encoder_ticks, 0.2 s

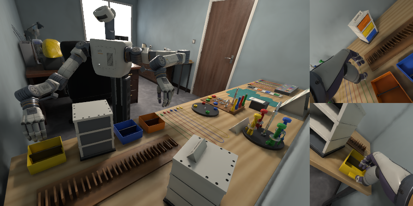R joints 52 7 -35 58 59 -52 -35, 726 6 852, 20 24 -95, 58 75 31, 30, tips 15 24 125, 20 69 125, 4 69 125, -12 70 122, -28 72 109. L joints 59 99 -60 125 55 -74 76, 433 502 981, 4 2 -100, -73 -68 -4, 30, tips 15 -24 124, 23 -69 125, 6 -69 125, -10 -40 66, -21 -39 60. Torso joints 659. Base. Camera 1115 583 1314, -88 -16 -44, -22 97 8
2638,2125,1651,2705,2720,1458,1655,30,15,24,125,20,69,125,4,69,125,-12,70,122,-28,72,109,2724,3174,1362,3465,2678,1203,2917,30,15,-24,124,23,-69,125,6,-69,125,-10,-40,66,-21,-39,60,659,0,0,2048

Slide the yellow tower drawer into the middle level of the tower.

2627,2122,1651,2690,2726,1473,1635,30,15,25,125,20,69,125,4,70,125,-12,70,122,-28,72,109,2724,3174,1362,3465,2678,1203,2917,30,15,-24,124,24,-70,125,6,-69,125,-10,-40,66,-21,-39,59,659,0,0,2048
